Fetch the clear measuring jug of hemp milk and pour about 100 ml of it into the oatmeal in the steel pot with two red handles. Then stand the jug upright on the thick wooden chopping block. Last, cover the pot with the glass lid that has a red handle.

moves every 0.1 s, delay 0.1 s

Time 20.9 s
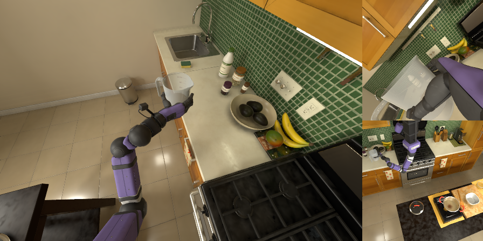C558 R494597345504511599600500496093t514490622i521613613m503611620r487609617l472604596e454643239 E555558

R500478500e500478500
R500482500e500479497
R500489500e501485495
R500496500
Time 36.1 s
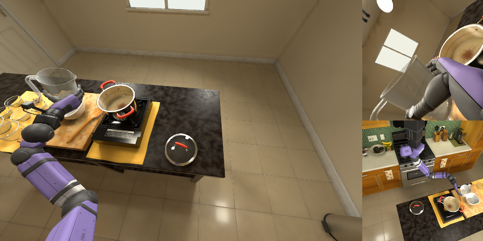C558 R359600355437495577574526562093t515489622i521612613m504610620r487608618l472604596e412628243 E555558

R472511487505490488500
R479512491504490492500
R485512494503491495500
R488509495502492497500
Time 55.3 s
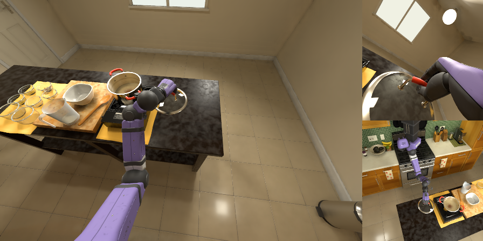C558 R480617373515591539533458585000t516542621i520558622m504553622r487557618l472554607e455628264 E555558

R463463528
R458469527499498500500
R451476525500498500500
R448482522500498500500
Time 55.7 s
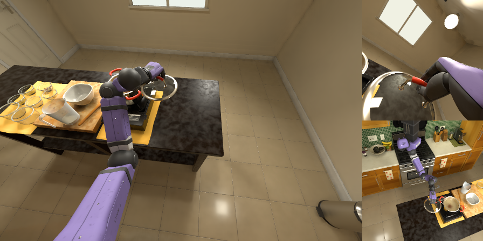C558 R464604384514591539530458586000t516542621i520558622m504553622r487557618l472554607e446613277 E555558

R445490518500498500500t501518491i500491497m500495498
R443494516500498500500
R442500514500498500500
R442501514501498500500
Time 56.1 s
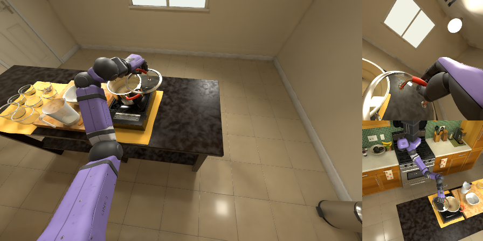C558 R445600390513591539528458586000t516542621i520558622m504553623r487557618l472554607e435604282 E555558

R444503514501498500500
R446504515500498500500
R452507516500498500500
R460510516
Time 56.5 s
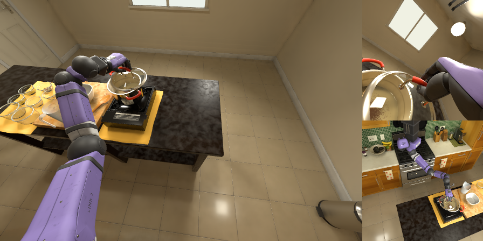C558 R419602397512591540526458587000t516542621i520558622m504553623r487557618l472554607e424595282 E555558

R472512513t500517493i500492498
R481508510
R491504506
hold
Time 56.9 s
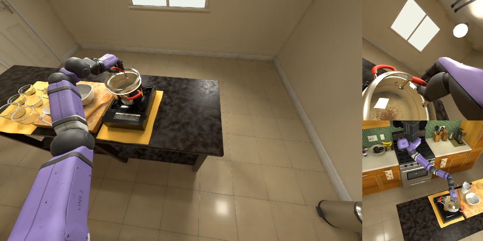C558 R408607402512591540525458587000t515541622i521558622m504553623r487557618l472554607e418587283 E555558

hold
hold
Rt501519491
hold
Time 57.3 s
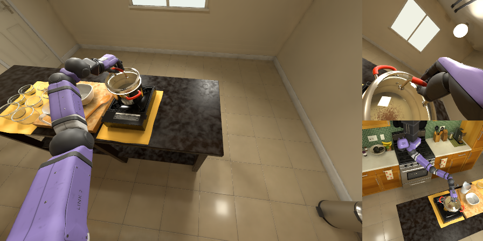C558 R408607402512591540525458587000t515541622i521557622m504553623r487557619l472554607e418586283 E555558

R500498501
hold
hold
hold
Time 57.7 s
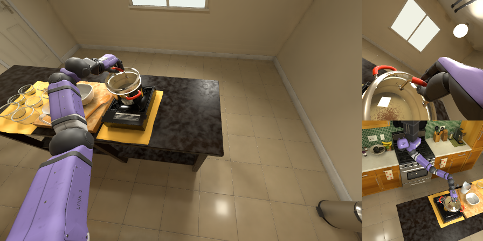C558 R408607402512591540525458587000t515541622i521557622m504553623r487557619l472554607e418586284 E555558

R501502500499500501500
R502507500497500502500
R503509500496500502500
R502507500497500502500
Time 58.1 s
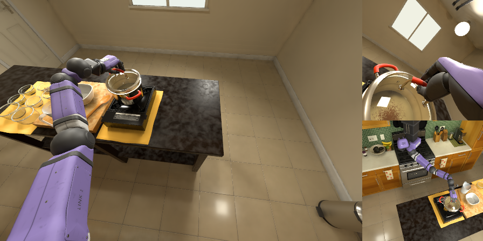C558 R409609402511592538526461588000t515541622i521557622m504553623r487557619l472554607e419586284 E555558

R500503500
hold
hold
hold
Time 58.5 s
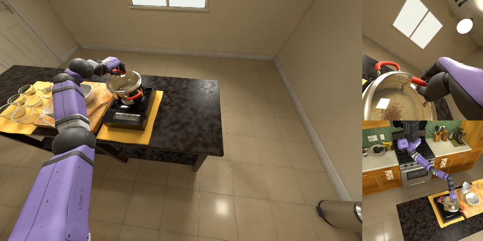C558 R409611402509593536527463589000t515541622i521557622m504553623r487557619l472554607e419586284 E555558

hold
Rt502518492i500493498r500498499
hold
hold
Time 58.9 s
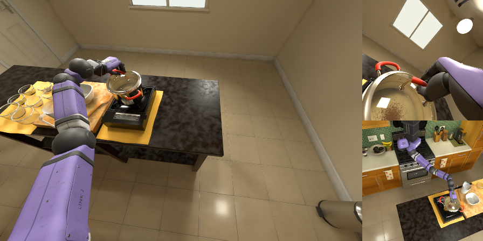C558 R409611402509593536526463589000t515541622i521557622m504553623r487557618l472554607e419586284 E555558

hold
R499499500
R498501500
R498503500
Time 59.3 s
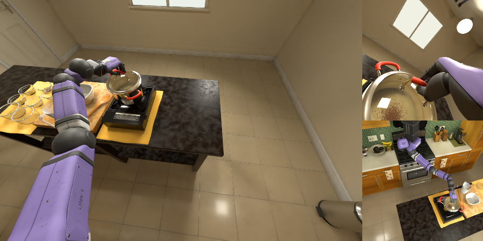C558 R409611402509593536527463589000t515541622i521557622m504553623r487557618l472554607e419586284 E555558

R499505500
R500505501
R500505501
R500504500
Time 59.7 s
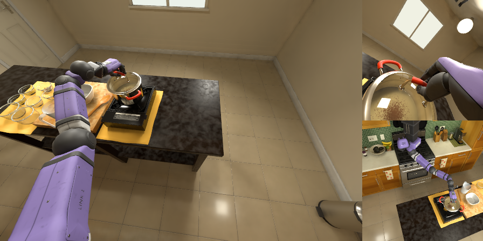C558 R408614402509593536527463589000t515541622i521557622m504553623r487557618l472554607e419587284 E555558

R500505500
R500506500
R500498500m500497498r500501500l500499500
Ri499492498l500504501
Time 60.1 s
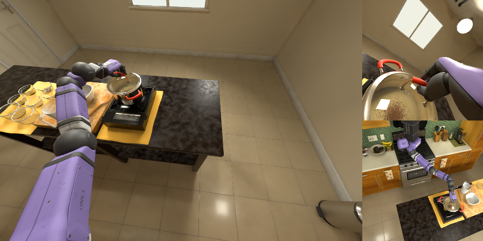C558 R408615402509593537527462589000t515542621i521557622m504552622r487556618l472554607e419588284 E555558

hold
Rl501498500
Rr500501500l500499500
hold
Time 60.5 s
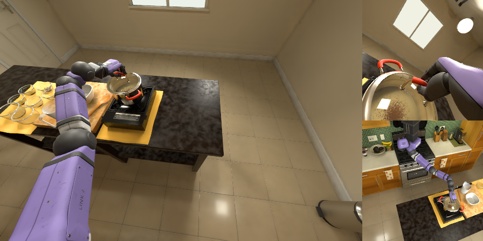C558 R408614402509593536527463589000t514542621i521557622m504552622r487558618l472556607e419587284 E555558

R500499501t502512495i500494498m501498499l500499500
Rt500504499i500498500m500499500r500499500l500499500
Rt500499500i500501500m500501500r500501500l500501500
R500499500t500498500i500502501m499502500r500502500l500503500
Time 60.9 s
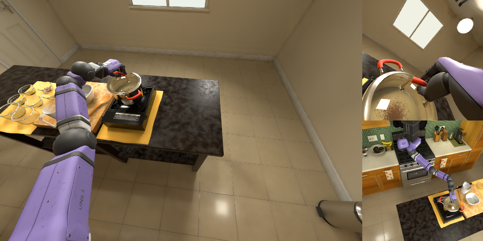C558 R408614402509593536526463589000t514541622i521557622m504552622r487558618l472555607e419587284 E555558

Rt500498499i500504501m500504500r500504500l500505501
Rt500497499i500505501m500506500r500505500l500506500
Rt500487499i500512501m500514500r500512501l500509500
Rt501475499i500518500m500521500r500518501l499517500
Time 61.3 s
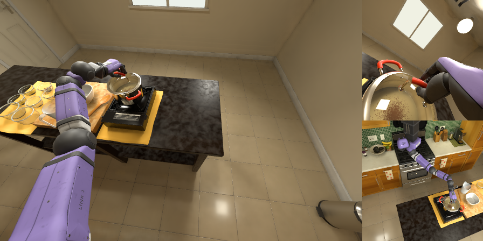C558 R408614402509593536526463589009t514537621i521562623m504558622r487563618l472561608e419587284 E555558

Rt501481500i500514500r500514501l500513499
Rt500490501l501509499
R500499499t500499501r500501500l501507499
R499492498m501501500l501504499
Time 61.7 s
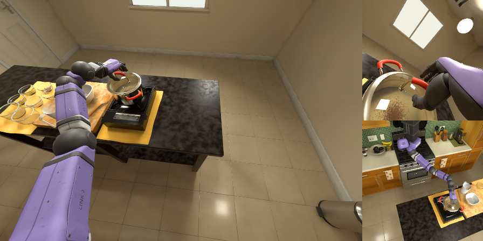C558 R408614402509593536526463589046t515516622i521578623m503577622r487579619l472576607e419587284 E555558

R498484496l500503500
R498475493
R498470489
R497469487
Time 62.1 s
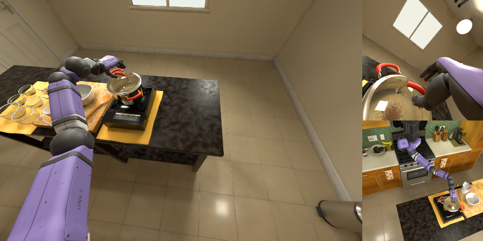C558 R408607400509593536526463589046t515517622i521578623m504578622r487578619l472580607e418586284 E555558

R496472488
R497479490
R499486493
R500493496
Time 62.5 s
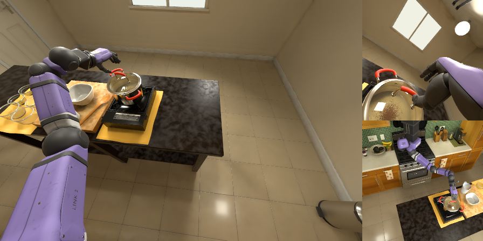C558 R406597396509593537526462589046t515517622i521578623m504578622r487578619l472580607e416584283 E555558

hold
hold
hold
hold
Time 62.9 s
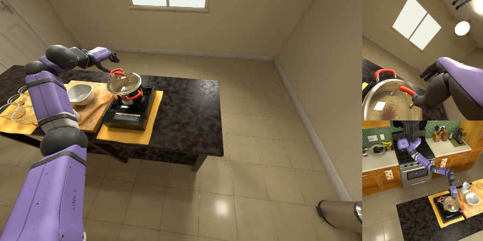C558 R406595395509593536526463589046t515517622i521578623m504578622r487578619l472580607e415583283 E555558

hold
hold
hold
hold
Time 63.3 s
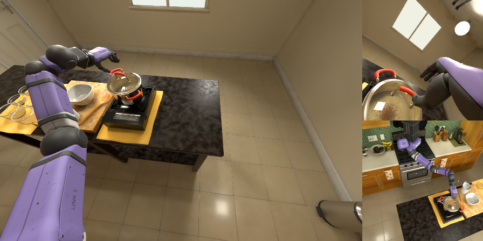C558 R406595395509593536526463589046t515517622i521578623m504578622r487578619l472580607e415583283 E555558

hold
hold
hold
hold
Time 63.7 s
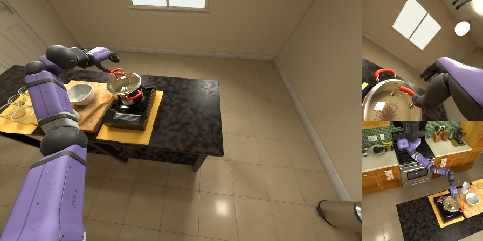C558 R406595395509593536526463589046t515517622i521578623m504578622r487578619l472580607e415583283 E555558

hold
hold
hold
hold
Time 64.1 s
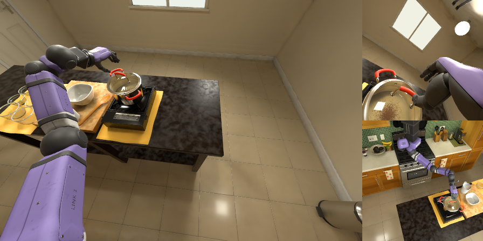C558 R406595395509593536526463589046t515517622i521578623m504578622r487578619l472580607e415583283 E555558

hold
hold
hold
hold
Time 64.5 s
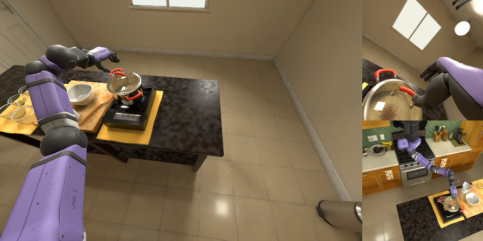C558 R406595395509593536526463589046t515517622i521578623m504578622r487578619l472580607e415583283 E555558

done
